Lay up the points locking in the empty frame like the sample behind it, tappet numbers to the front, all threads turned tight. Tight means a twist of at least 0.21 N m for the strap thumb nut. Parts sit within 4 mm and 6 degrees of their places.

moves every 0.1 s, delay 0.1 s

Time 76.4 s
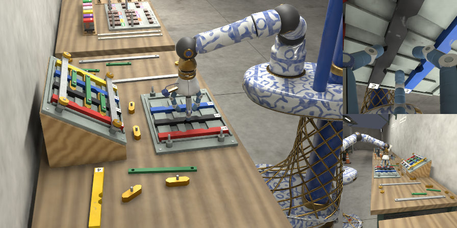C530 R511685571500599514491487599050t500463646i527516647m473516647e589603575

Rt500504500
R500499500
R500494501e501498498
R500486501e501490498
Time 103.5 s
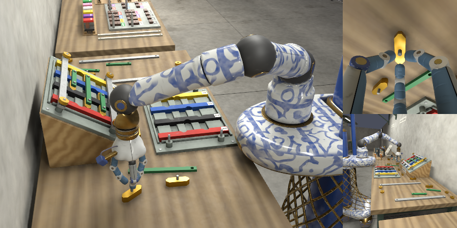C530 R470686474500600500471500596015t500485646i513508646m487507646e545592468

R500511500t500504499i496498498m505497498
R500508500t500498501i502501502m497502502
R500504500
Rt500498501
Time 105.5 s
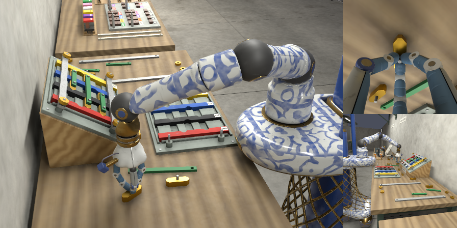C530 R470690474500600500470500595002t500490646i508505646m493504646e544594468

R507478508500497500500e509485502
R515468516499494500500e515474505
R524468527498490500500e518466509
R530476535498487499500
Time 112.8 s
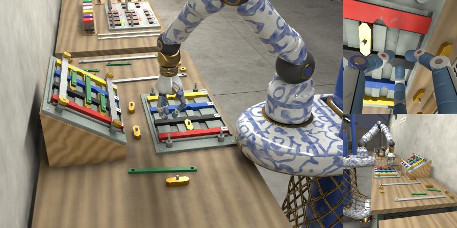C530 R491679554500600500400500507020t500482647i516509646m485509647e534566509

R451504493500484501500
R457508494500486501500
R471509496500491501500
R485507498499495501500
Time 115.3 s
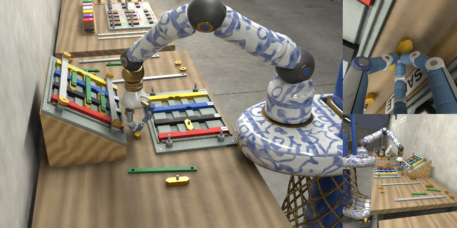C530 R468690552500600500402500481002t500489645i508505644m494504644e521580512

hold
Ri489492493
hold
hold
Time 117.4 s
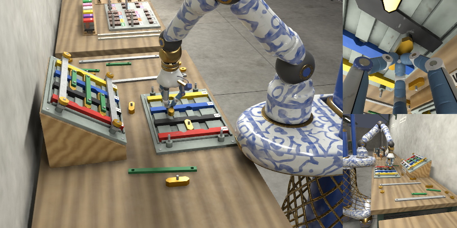C530 R498679574499599514402502479002t500489645i508505644m494504644e535563516

hold
hold
hold
R500502500500499500500
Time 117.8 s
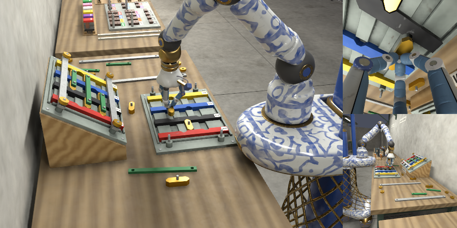C530 R498679574500599514402503479002t500489645i508505644m494504644e534563516

R500504501501497500500t500511494i489492493m510492493
R500505501501497500500
R500505500
R500504499
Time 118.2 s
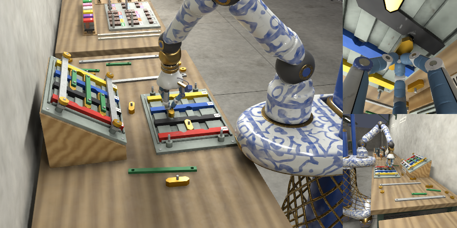C530 R498681574499599515403503476002t500489645i508505645m493504644e533564516

R501503498
R501501498499500500500
R500500500496500499500
R499500502493500498500
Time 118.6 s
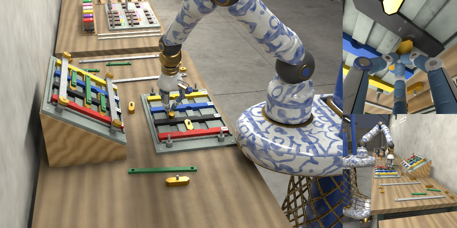C530 R498682574500599513403503476002t500489645i508505645m493504644e533564518

R499501503491500498500
R500502503490500499500
R500503503
R500504502498500500500
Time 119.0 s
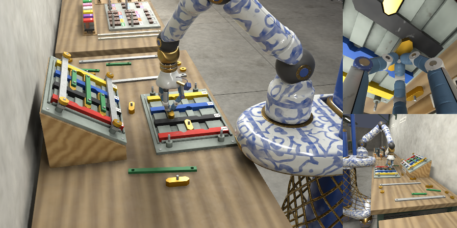C530 R498684575502600501403502476002t500489645i508505645m493504644e530565525

R499504501
R500504502
R500504502
R500504500
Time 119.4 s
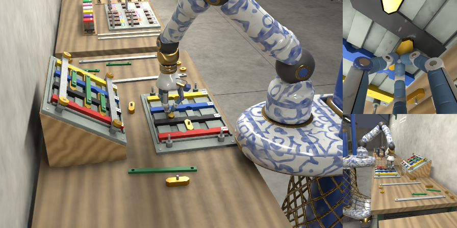C530 R498686575502600500403502476002t500489645i508505645m493504644e529567526

Ri490491493
hold
hold
R500500500t500506497i494495497m506496497
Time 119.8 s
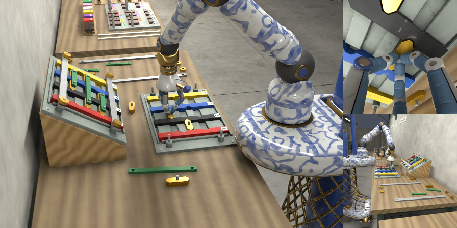C530 R497687575502600501403502476002t500489646i508505645m493504644e528567526

R500501500t500501500i499500500m501500500
Rt500499500i501500500m499500500
Rt500499499i501501499m499500499
hold
hold
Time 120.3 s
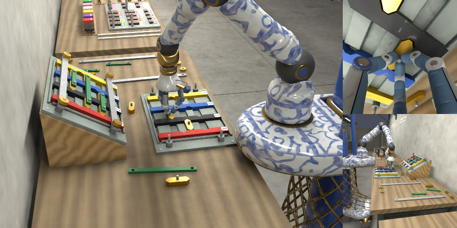C530 R497687575502600501403502476006t500487646i509506645m492504645e528567526

hold
R500499500
R500498500t500501500
R500496500
R500495500
R500493500
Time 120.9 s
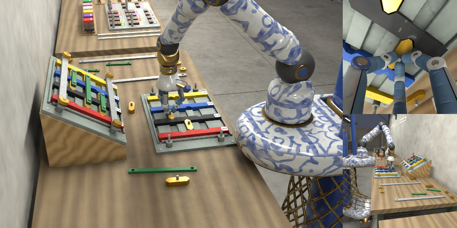C530 R497686575502600501403502476007t500487646i510506644m492504644e529567526

R500493500
R500493500t500499500i501500501m498502501e501499496
R500495500t500498501i502501502m497502502
Ri503501502m496502502
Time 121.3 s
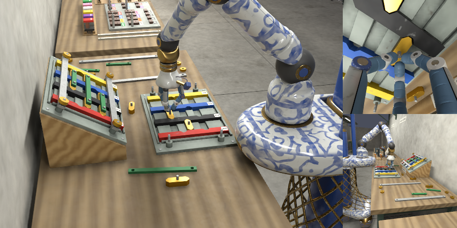C530 R497683575502600501403502476007t500487645i510506645m491505645e530565525

Rm497502501
Rm498501501
hold
R500499499500499500500t500497500i503502500m497502500
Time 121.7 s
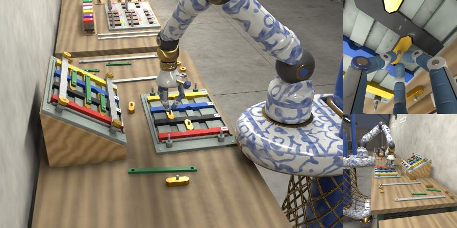C530 R497683575502600501403502476013t500485646i512507646m487507646e530565525

R501498495500498500500m497502500
R501496484500495500500t500497500
R502493468500491500500
R503490454500487500500
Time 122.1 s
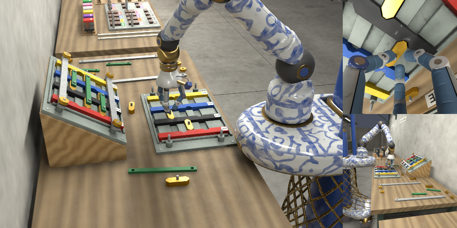C530 R498681568502600501405502468019t500482646i515509646m485509646e534562521

R504488445499484500500
R504487442499482500500e529485475
R505488441499482500500e529487475
R505490440499482500500
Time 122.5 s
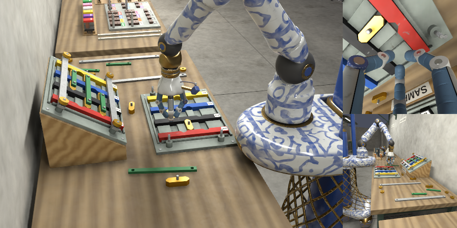C530 R499677546501600501414501448020t500482646i515509646m484509647e543557513

R504495440499482500500
R504501441500482500500
R504506441500483500500
R504510440499483500500e508505479
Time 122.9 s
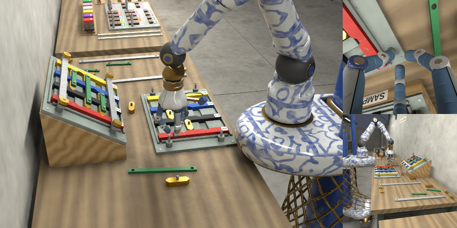C530 R501676517501600501434501425020t500482646i515509646m484509647e554554503

R504512441499482500500e506508477
R504511443499483500500e505509478
R504510448499485501500e504508481
R504508460499488501500e502507485
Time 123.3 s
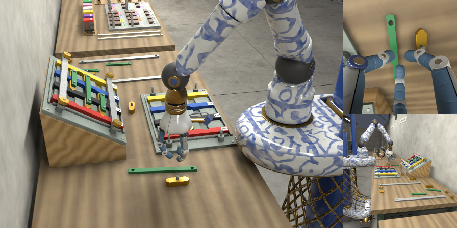C530 R502681493500600501455501411020t500482646i515509646m484509647e557558493

R502505476499492500500e501505491
R500502488
R500501496499499500500
hold
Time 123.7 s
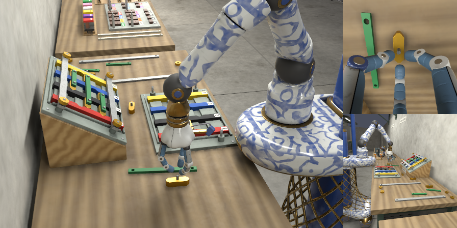C530 R502683485500600501461501408020t500482646i515509646m484509647e557559490

R500499501
hold
hold
R499506502500499500500t500502500i498499500m502499500
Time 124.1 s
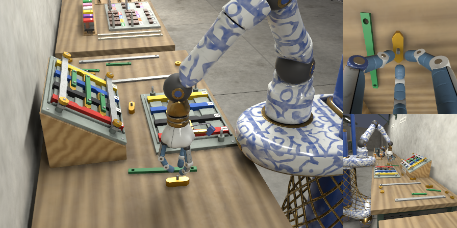C530 R502682485500600500461500408020t500482646i515509646m484509647e557559490

R498511503i498499499m502499499
R499513502t500506498i492496497m508496497
R500513500t500501500i499500500m501500500
R500511500t500504499i495497498m505497498
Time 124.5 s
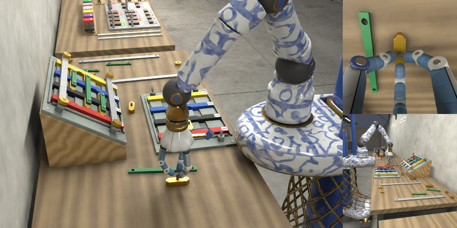C530 R502687486500600500462500407011t500486645i511507645m489507645e554561489

R500508500t500499501i502501501m498501501
R500505500t500502499i497498499m503498499
Rt500498501i503501502m497501502
Rt500499501
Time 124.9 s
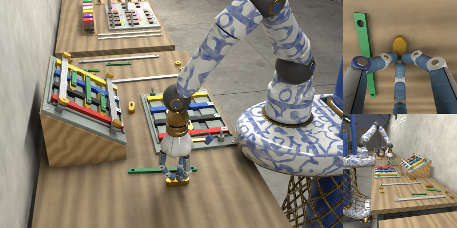C530 R502690486500600500462500407008t500487645i510506645m490506645e552563488

Rt500500501i500500501m500500501
Rt500504500i496498500m504498500
Rt500505500i496498500m504498500
Rt500505500i496498500m504498500
Rt500499500i501500500m504498500
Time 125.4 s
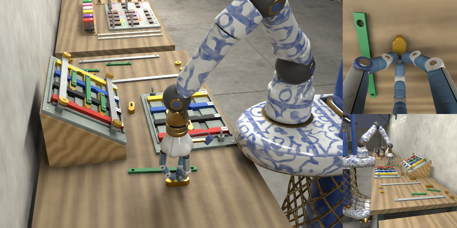C530 R502690486500600500462500407006t500488647i510506647m491505646e552563488

R500500500t500503498i497498498m503498498
Rt500508496i490494494m508495494
Rt500511495i487493493m511494493
hold
hold
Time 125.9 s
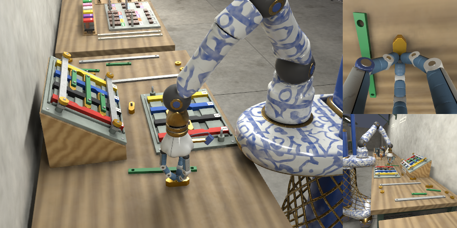C530 R502690486500600500462500407003t500490646i508505646m492505646e552563488

R500495500i489493493
R500489500
R500476501
R500463501
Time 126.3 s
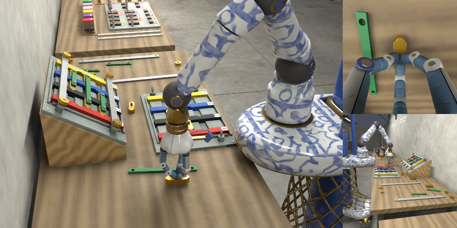C530 R502685486500600500462500407003t500490646i508505646m492505646e555560490

R500457501t500510495i488491492m512492492e523481512
R501459501t500511494i486490491m514491491e521484512
R500471500t500513493i485490490m515491490e514490509
R500484500
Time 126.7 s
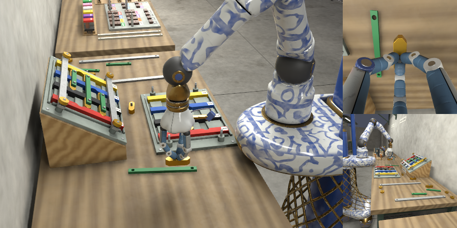C530 R502670486500600500462500407002t500490646i508505646m493504646e562554494

R499494500
R500498500
hold
hold
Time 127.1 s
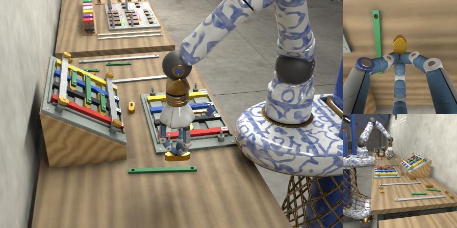C530 R502668486500600500462500407002t500490646i508505646m493504646e564553496

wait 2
R500500500
hold
R500499500500499500500
R500499500
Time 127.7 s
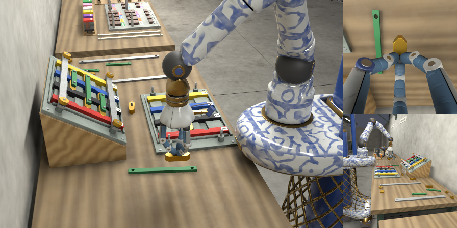C530 R502668486500600500463500407002t500490646i508505646m493504646e564553496

hold
hold
B500496500
B500490500
B500482500
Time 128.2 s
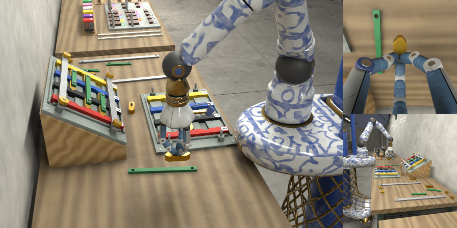C530 R501668488500600500463500407002t500490646i508505646m493504646e563553498

B500475500
B499468500
B499462500
B499457500
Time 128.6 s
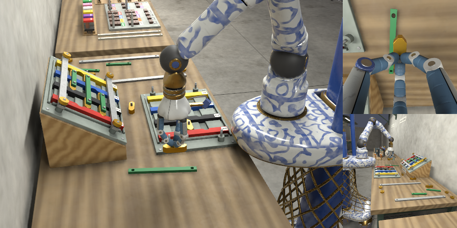C530 R499668501500600500463500407002t500490646i508505646m493504646e561553511

B500452500
B500447500
B499443500
B499441500
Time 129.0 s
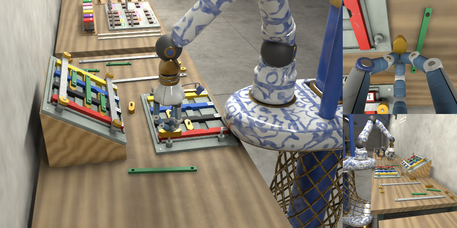C530 R495668523500600500463500407002t500490646i508505646m493504646e558553533

B499440500
B499439500
B499438500
B499439500
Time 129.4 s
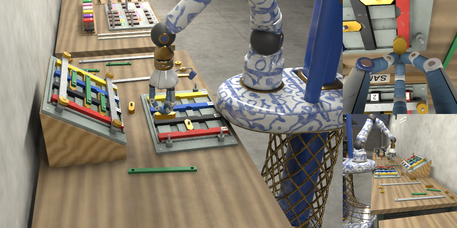C530 R491668550500600500463500407002t500490646i508505646m493504646e553553559

B499442500
Ri485489490m514490490 B499445500
B499448500
B499452500
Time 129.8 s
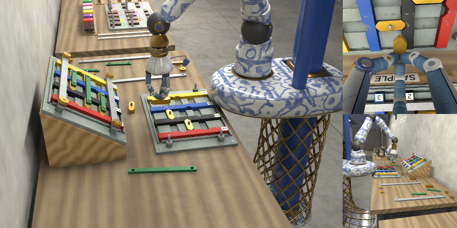C530 R487668574500600500463500407002t500490646i508505646m492504646e549553583

B500458500
B500464500
B500470500
B499476500
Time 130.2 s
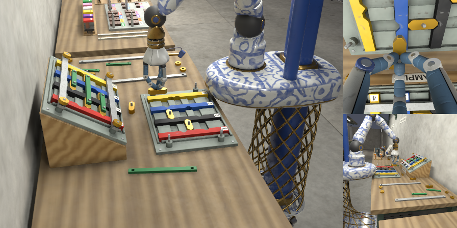C530 R484668588500600500463500407002t500490646i508505646m492504646e547553596

B499483500
B500491500
hold
hold
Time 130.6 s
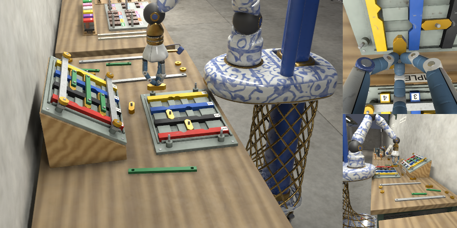C530 R484668595500600500463500407002t500490646i508505646m492504646e546553604

hold
hold
hold
hold
R502500499500502500500
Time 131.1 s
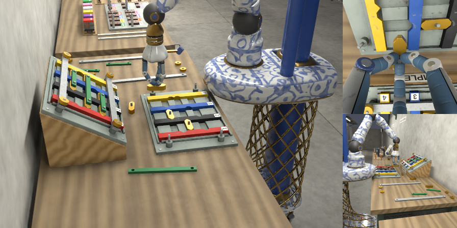C530 R483668594500600500463500407002t500490646i508505646m492504646e546553604

R505500496500505500500
R512502490501512500500
R519504484502519500500
R524506479503525501500
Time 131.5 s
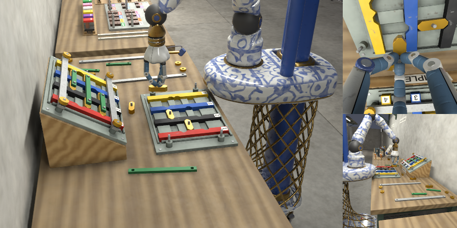C530 R487669591500600501451501413002t500490646i508505646m492504646e549553601

R528507476503528501500
R529507474502530501500e525506480
R529507474502530501500
R529507474502530501500
